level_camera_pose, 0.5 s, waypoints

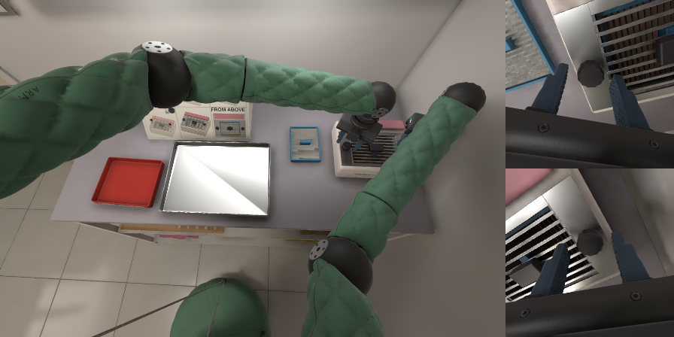R 477 666 376, 0 100 0, 93 0 -37, 49. L 280 667 390, 0 100 0, 82 0 -57, 48. Base. Camera 775, -5 91 42, 100 6 0
R619666344500600500593500463049 L570667348500600500582500443048 B500500500

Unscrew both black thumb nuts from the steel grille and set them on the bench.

R619670344500600500593500463049 L570670347500600500582500443048
